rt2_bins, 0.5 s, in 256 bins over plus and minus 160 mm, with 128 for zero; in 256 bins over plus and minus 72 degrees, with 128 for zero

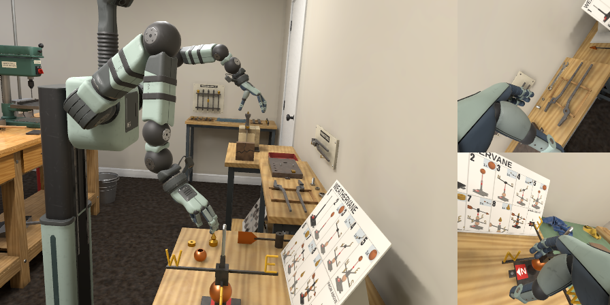R 419 -340 187, 25 26 -93, 72 -69 0, 60, tips 12 3 105, 20 75 105, 6 75 105, -8 34 55. L 541 333 414, -1 0 -100, -98 17 1, 81, tips 13 10 103, 18 -89 104, 3 -89 105, -11 -90 102. Base. Camera 496 -1206 582, -3 97 -23, 100 4 5

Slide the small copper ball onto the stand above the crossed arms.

0 122 164 111 129 128 164 65 128 128 128 128 128 128 128 128 128 128 128 128 128 128 128 128 128 128 0 128 128 128 128 128 128 128 128 128 128 128 128 128 128 128
